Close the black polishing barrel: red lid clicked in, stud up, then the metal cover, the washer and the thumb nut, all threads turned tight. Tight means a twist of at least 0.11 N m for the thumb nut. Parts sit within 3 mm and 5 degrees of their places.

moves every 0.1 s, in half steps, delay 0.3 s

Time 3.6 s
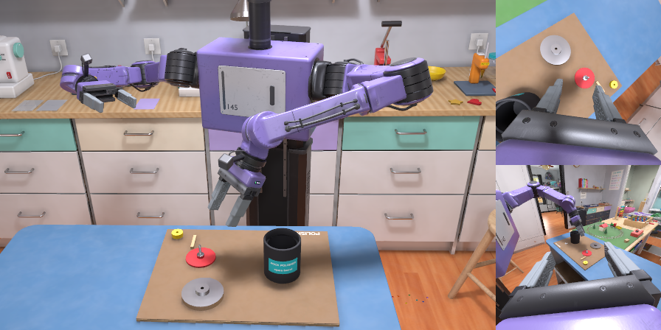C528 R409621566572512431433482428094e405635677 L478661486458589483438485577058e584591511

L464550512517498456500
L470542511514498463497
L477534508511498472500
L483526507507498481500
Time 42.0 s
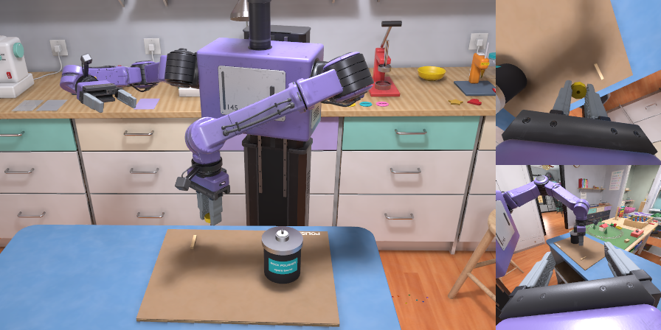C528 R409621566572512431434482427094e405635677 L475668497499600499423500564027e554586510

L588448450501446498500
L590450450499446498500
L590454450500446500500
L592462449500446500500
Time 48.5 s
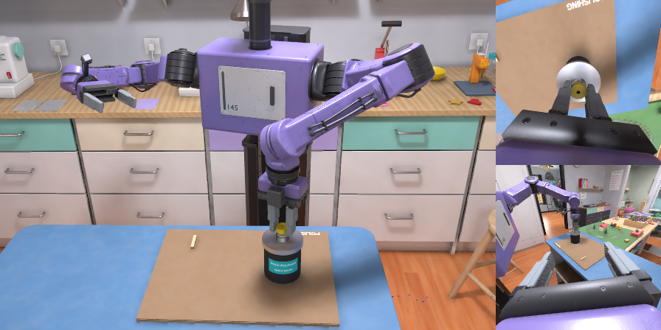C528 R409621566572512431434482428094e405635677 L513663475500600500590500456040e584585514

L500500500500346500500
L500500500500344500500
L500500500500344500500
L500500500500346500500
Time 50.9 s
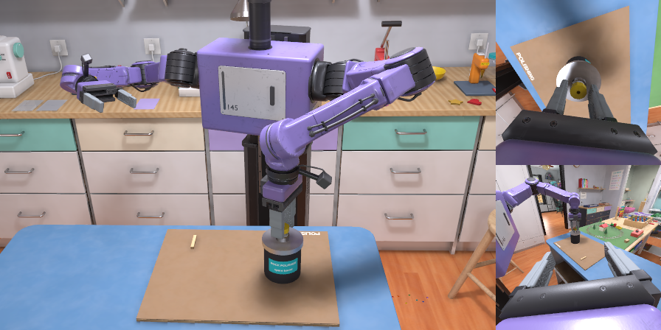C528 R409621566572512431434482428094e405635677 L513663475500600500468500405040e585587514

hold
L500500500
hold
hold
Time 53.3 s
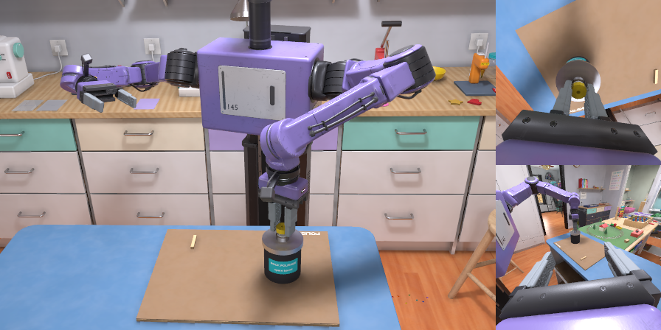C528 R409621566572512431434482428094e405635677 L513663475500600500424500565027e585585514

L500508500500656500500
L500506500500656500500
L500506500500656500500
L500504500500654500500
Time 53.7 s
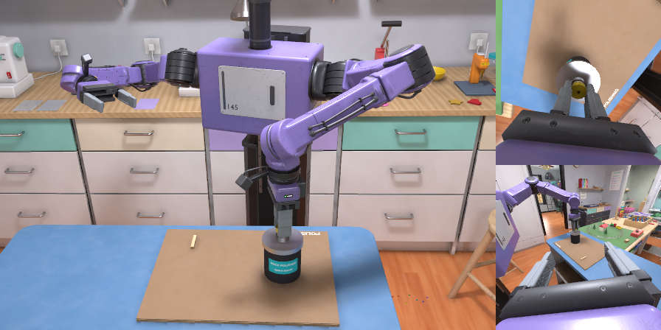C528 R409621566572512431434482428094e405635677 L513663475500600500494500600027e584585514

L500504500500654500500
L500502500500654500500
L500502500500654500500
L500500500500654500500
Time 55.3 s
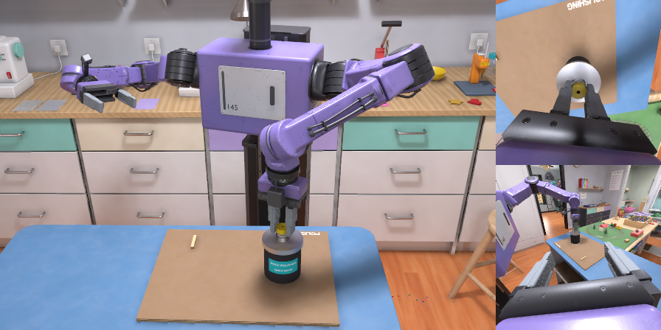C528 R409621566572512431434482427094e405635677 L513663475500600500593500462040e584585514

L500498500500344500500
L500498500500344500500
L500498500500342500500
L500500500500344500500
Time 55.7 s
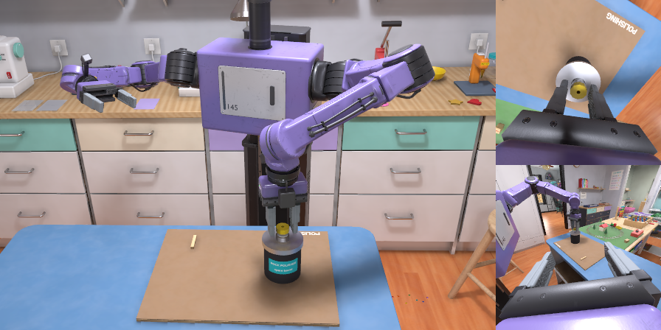C528 R409621566572512431434482428094e405635677 L513663475500600500593500536040e584585514

L500500500500342500500
L500500500500344500500
L502500499500344500500
L502500499500344500500
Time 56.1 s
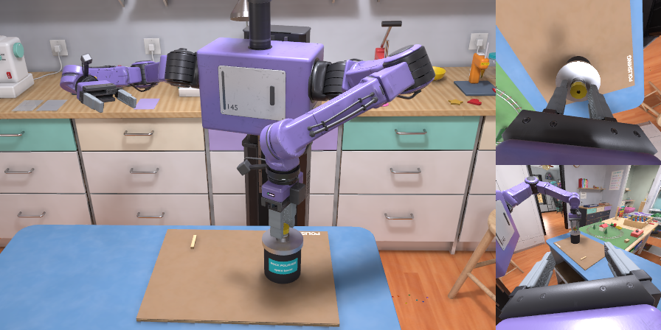C528 R409621566572512431434482428094e405635677 L513663475500600500547500588040e584585514

L502500499500344500500
L500500500500342500500
L501500502499342498500
L501500502499342498500e496494501
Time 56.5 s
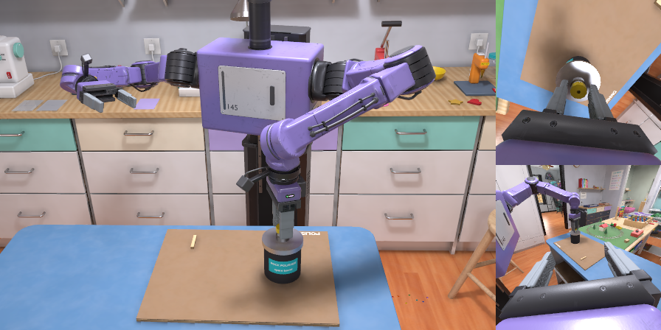C528 R409621566572512431434482428094e405635677 L514663475500600500458499591040e585586514

L501500502500344500500
L500500500500344500500
L500498500500344500500
L500498500500344500500
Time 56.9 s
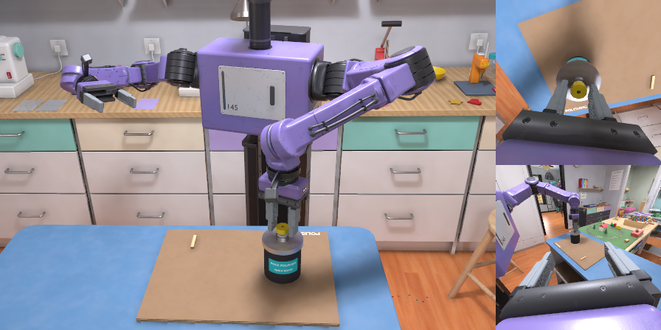C528 R409621566572512431434482428094e405635677 L514663475500600500409500541040e585586514

L500500500500344500500
L500500500500344500500
L500500500500342500500
L500500500500342500500
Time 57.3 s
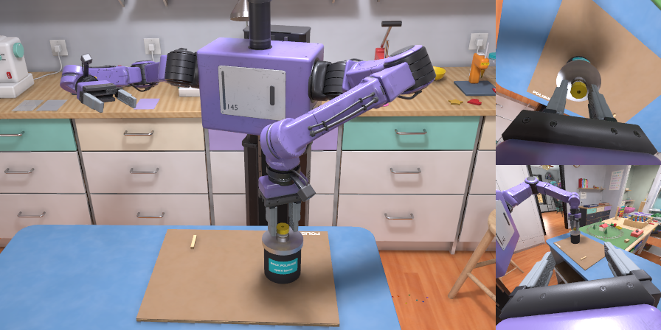C528 R409621566572512431434482427094e405635677 L514663475500600500408500461040e585586514

L500500500500342500500
L500500500500344500500
L500500500500352500500
L500500500500390500500
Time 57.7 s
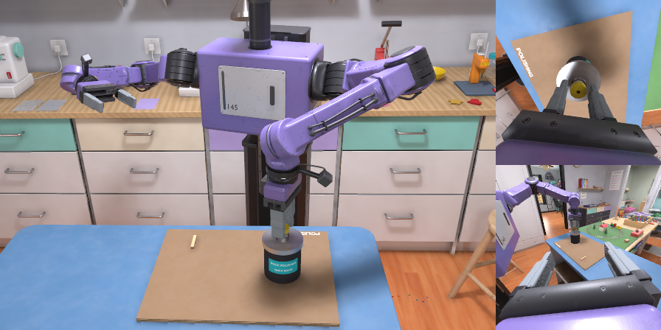C528 R409621566572512431434482428094e405635677 L514663475500600500465500406040e585586514

L500500500500434500500
hold
L500498500500490500500
hold
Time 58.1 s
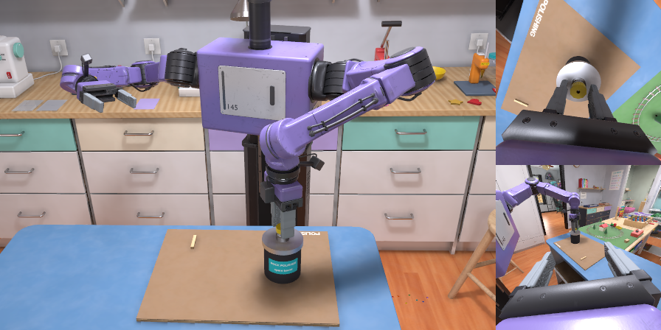C528 R409621566572512431434482428094e405635677 L513663475500600500541500409040e585586514

hold
hold
L500502500500546500460
L500502500500592500500
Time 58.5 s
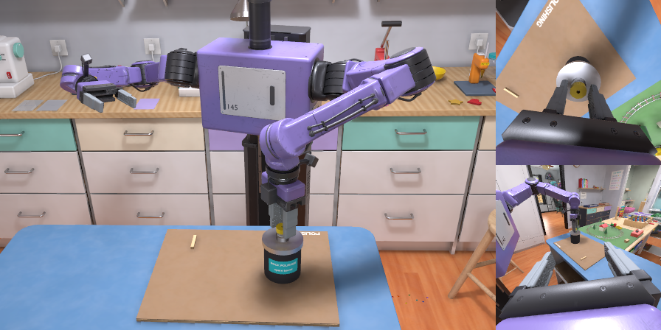C528 R409621566572512431434482428094e405635677 L513662475500600500552500415040e585586514

L500504500500632500500
L500504500500648500500
L500504500500654500500
L500506500500656500500
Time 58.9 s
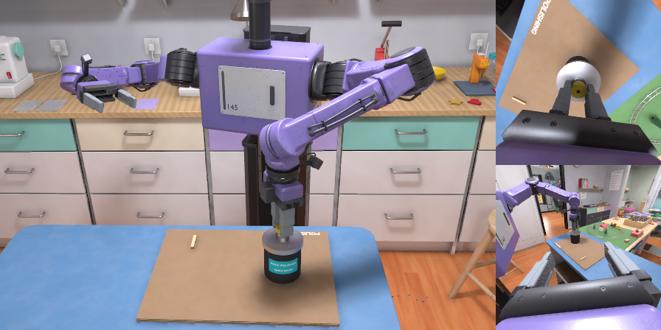C528 R409621566572512431434482428094e405635677 L513663475500600500521500402028e585586514

L500506500500656500500
L500508500500656500500
L502508499500656500500
L502508499500658500500
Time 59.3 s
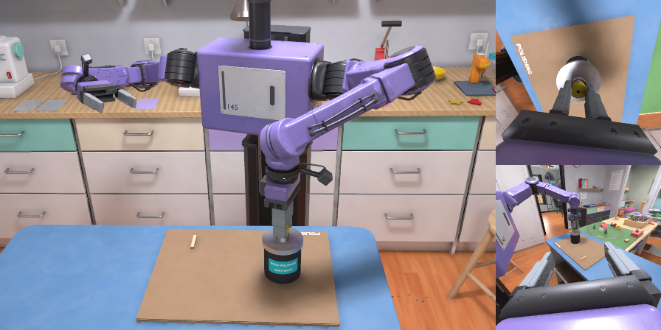C528 R409621566572512431434482428094e405635677 L513663475500600500452500412028e585586514

L502510499500658500500
L500510500499658498500
L500510500499656498500
L500510500500656500500
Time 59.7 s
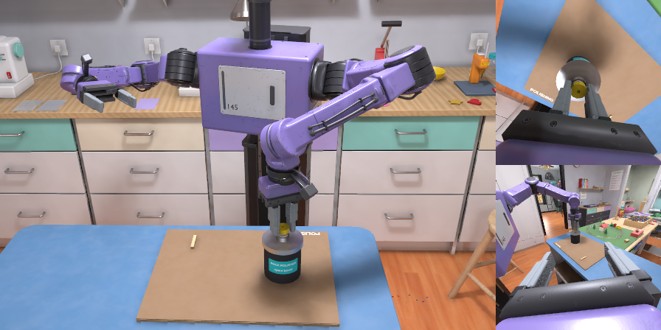C528 R409621566572512431434482428094e405635677 L513663475500600500401499485028e585586514

L500510500502656499500
L502510499502658499500
L502510499500658500500
L502510499500658500500
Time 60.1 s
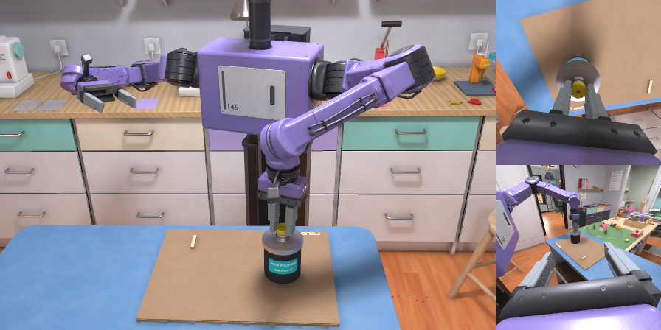C528 R409621566572512431434482428094e405635677 L513663475500600499421500561028e585586514

L500508500500658500500
L500508500499656498500
L500506500499656498500
L500506500499656498500
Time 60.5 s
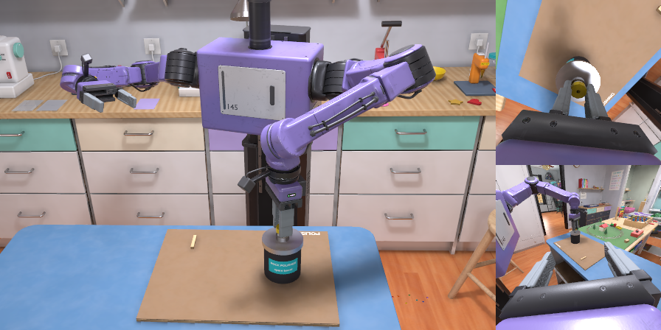C528 R409621566572512431434482428094e405635677 L513663475499600500491500600028e585585514

L500504500500658500500
L500504500500658500500
L502502499500658500500
L502502499500656500500
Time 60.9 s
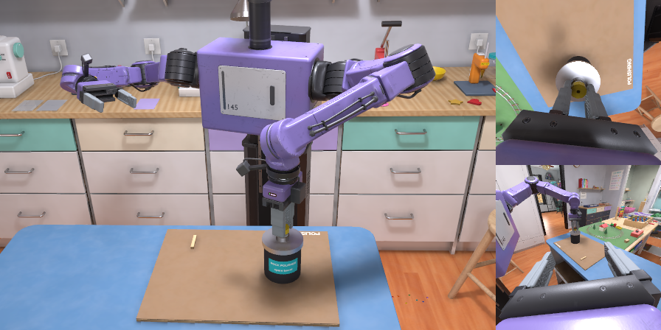C528 R409621566572512431434482428094e405635677 L513663475500600500567500575028e584585514

L500502500500656500500
L500500500500650500500
L500500500500612500500
L500500500500568500500
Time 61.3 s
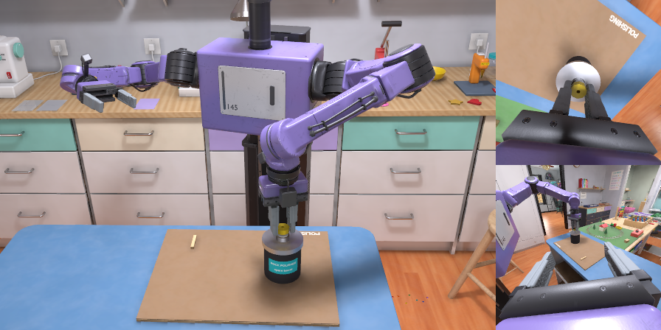C528 R409621566572512431434482428094e405635677 L513663475500600500599500512028e584585514

hold
hold
hold
hold
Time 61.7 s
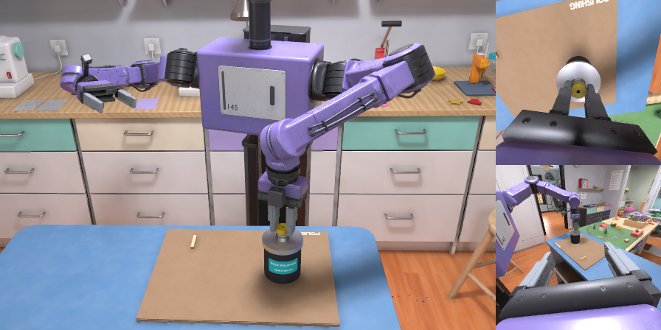C528 R409621566572512431434482428094e405635677 L513663475500600500589500455028e584585514

L500500500500454500512
L500500500500410500500
L500500500500370500500
L502500499500354500500
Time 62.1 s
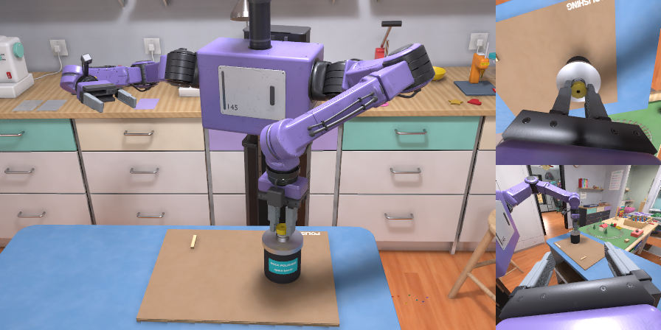C528 R409621566572512431434482427094e405635677 L513663475500600500589500454028e584585514

L502500499500348500500
L500500500500346500500
L500500500500346500500
L500500500500346500500
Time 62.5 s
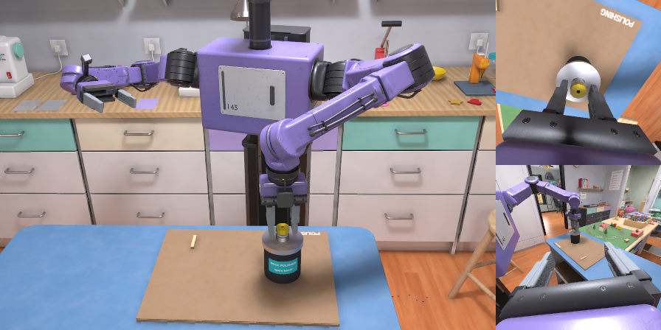C528 R409621566572512431434482428094e405635677 L514663475500600500597500525040e584585514

L500500500500346500500
L500500500500346500500
L500500500500344500500
L500500500500344500500
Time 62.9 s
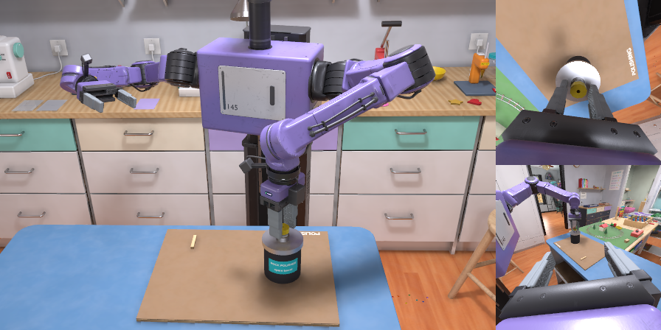C528 R409621566572512431434482428094e405635677 L514663475500600500558500582040e584585514

L500500500500344500500e499496502
L500500500500346500500
L500500500500346500500
L500498500500346500500
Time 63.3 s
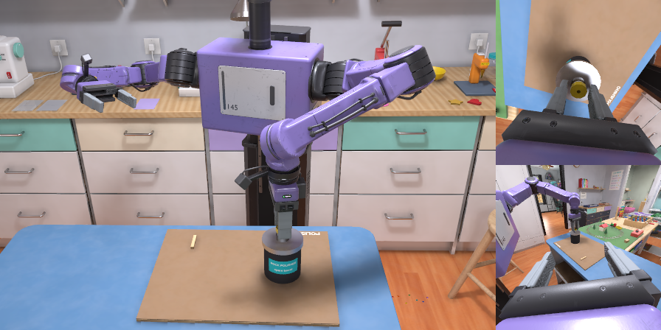C528 R409621566572512431434482428094e405635677 L513663475500600500470500596040e585586514

L500500500500346500500
L500500500500346500500
L501500502500346500500
L501500502500346500500
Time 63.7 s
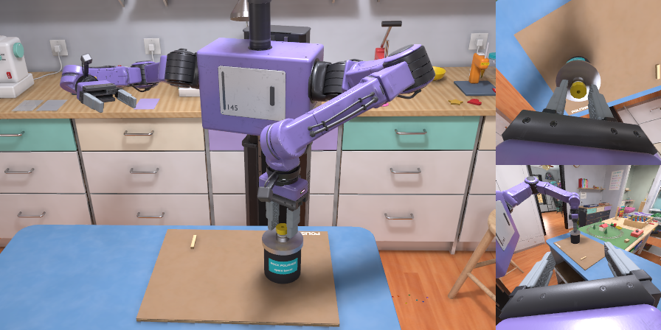C528 R409621566572512431434482428094e405635677 L513663475500600500416500554040e584585514

L501500502500344500500
L500500500500344500500
L500500500500344500500
L500500500500346500500
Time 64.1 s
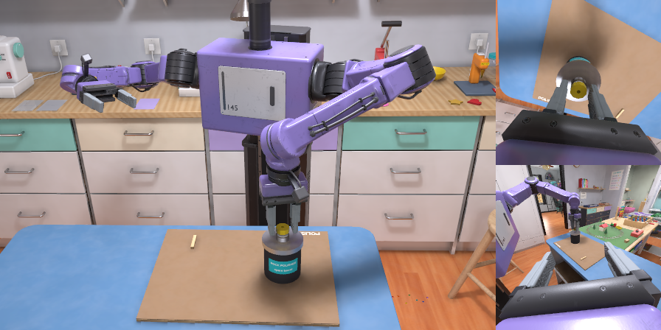C528 R409621566572512431434482427094e405635677 L513663475500600500403500476040e585585514

L500500500500346500500
L500500500500346500500
L502500499502346499500
L502500499502352499500
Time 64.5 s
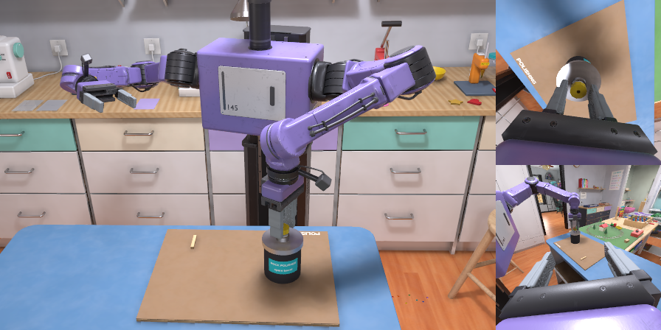C528 R409621566572512431434482427094e405635677 L513663475500600500450500413040e585586514

L502500499502390499500
L500500500500434500500
hold
hold
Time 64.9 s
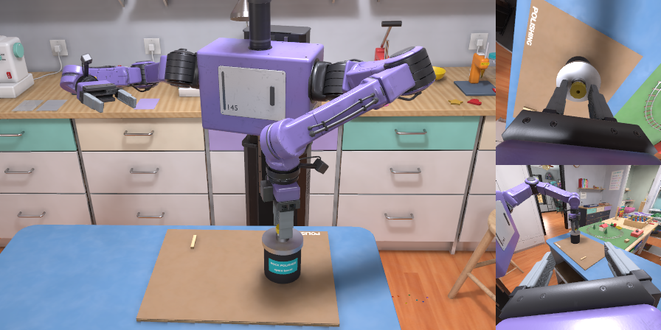C528 R409621566572512431434482428094e405635677 L514663475500600500534500406040e585586514

hold
hold
L500502500500544500460
L500502500500590500500
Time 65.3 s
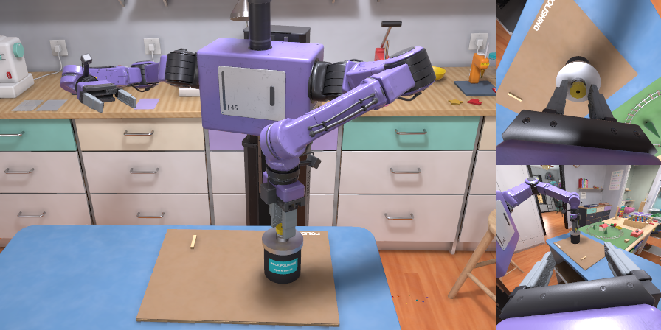C528 R409621566572512431434482428094e405635677 L514663475500600500545500411040e585586514

L500502500500630500500
L500504500500646500500
L500504500500652500500
L500506500500654500500
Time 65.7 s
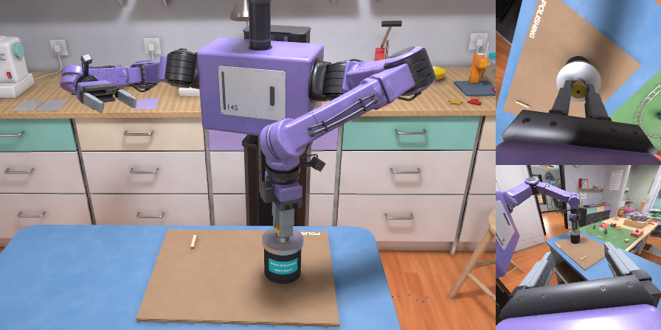C528 R409621566572512431434482428094e405635677 L514663475500600500523500403028e585586514

L500506500500656500500
L500508500500654500500
L500508500500654500500
L500508500500654500500
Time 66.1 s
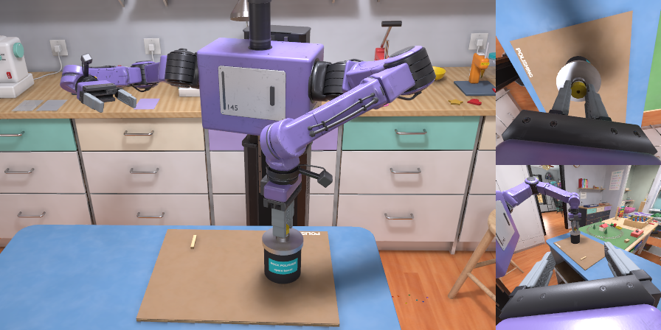C528 R409621566572512431434482428094e405635677 L514663475500600500447500415028e585586514

L500508500500656500500
L500510500500656500500
L500510500500656500500
L500510500500654500500
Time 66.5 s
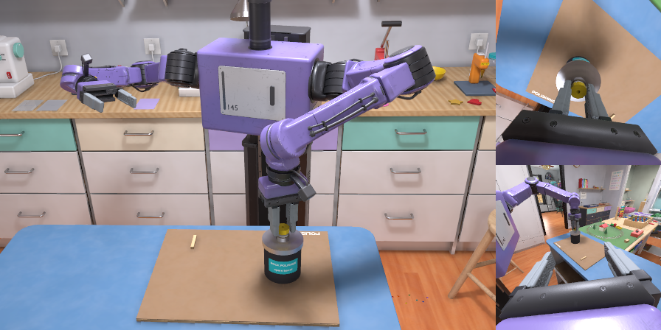C528 R409621566572512431434482428094e405635677 L513663475500600500402500479028e585586514

L500510500500654500500
L500508500500654500500
L500510500500654500500
L500508500500656500500
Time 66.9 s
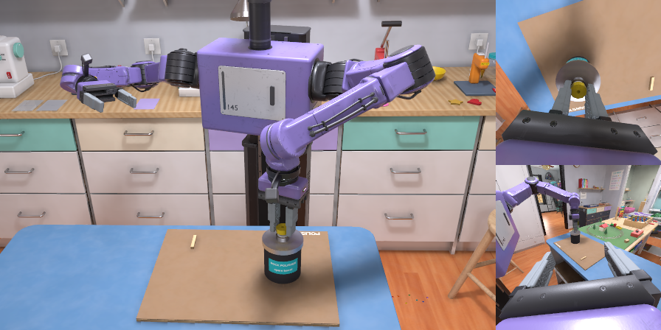C528 R409621566572512431434482428094e405635677 L513663475500600500424500565028e584586514

L502508499500656500500
L502508499500656500500
L502506499500654500500
L502506499500654500500
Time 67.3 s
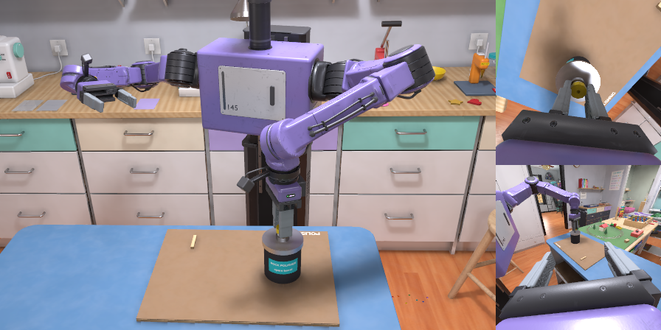C528 R409621566572512431434482428094e405635677 L513663475500600500484500599028e584585514

L502504499500654500500
L500504500500654500500
L500502500500654500500
L500502500500656500500
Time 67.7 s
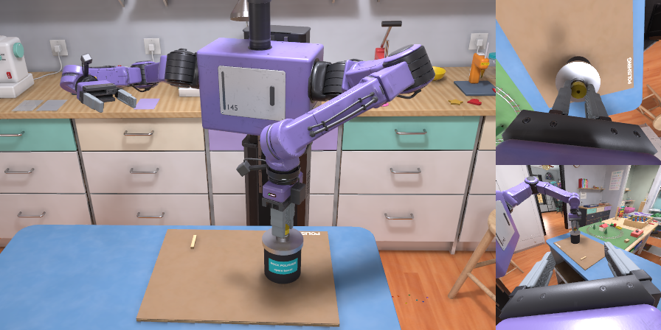C528 R409621566572512431434482428094e405635677 L513663475500600500568500573028e584585514

L500500500500656500500
L500500500500648500500
L500500500500610500500
L500500500500566500500
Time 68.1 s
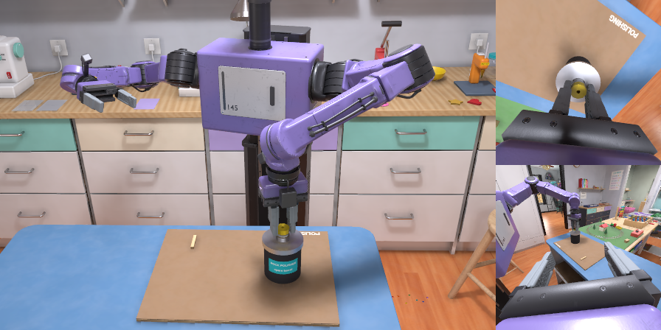C528 R409621566572512431434482428094e405635677 L513663475500600500599500512028e584585514

hold
hold
hold
hold
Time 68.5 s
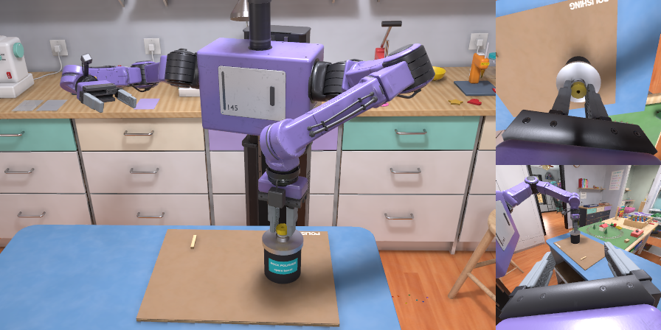C528 R409621566572512431434482427094e405635676 L513663475500600500590500457028e584585514

L500500500500454500511
L500500500500408500500
L500500500500368500500
L500500500500350500500
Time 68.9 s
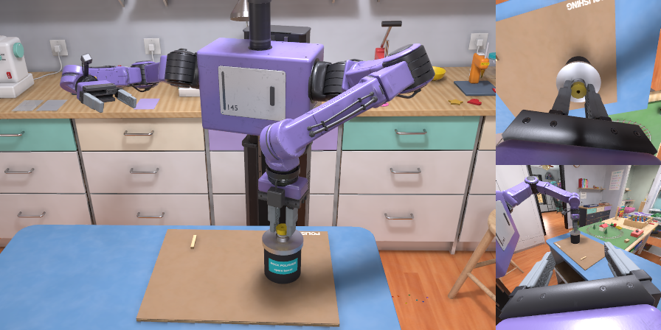C528 R409621566572512431434482427094e405635677 L513663475500600500590500457028e584585514

L500500500500346500500
L500500500500344500500
L500500500500342500500
L500500500500342500500
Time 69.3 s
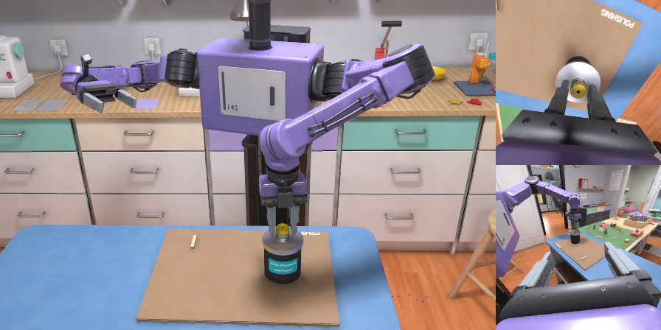C528 R409621566572512431434482428094e405635677 L513663475500600500599500517039e584585514

L500500500500342500500e501496502
L500500500500342500500
L500500500498342501500
L500500500498342501500
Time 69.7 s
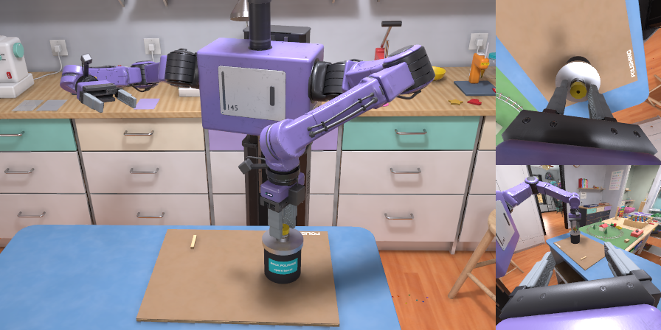C528 R409621566572512431434482428094e405635677 L513663475500600500555500584039e584585514

L502500499498344501500
L502500499500344500500
L500500500500344500500
L500500500500342500500
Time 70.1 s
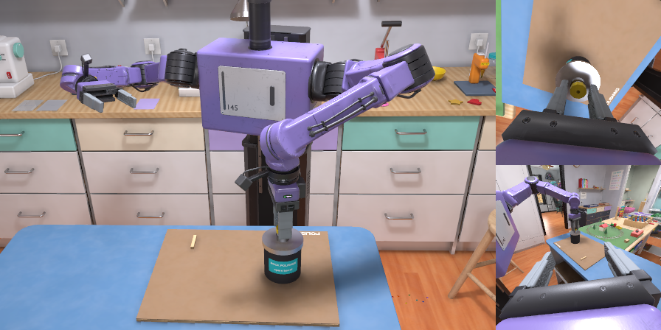C528 R409621566572512431434482428094e405635677 L513663475500600500466500594039e584585514

L500500500500342500500
L500500500500342500500
L500500500500342500500
L500500500500342500500
